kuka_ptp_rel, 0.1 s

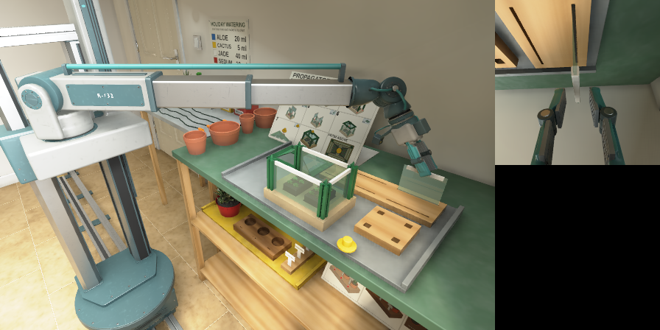R joints -44 88 247 248 -29 -62 52, 875 668 943, 62 1 -78, 0 100 0, 31. Torso joints 656. Base. Camera 1058 -111 1343, -67 56 -49, 66 75 -4

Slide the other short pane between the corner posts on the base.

PTP_REL {A1 -0.03, A2 -0.11, A3 0.1, A4 0.2, A5 -0.05, A6 0.08, A7 0.09}
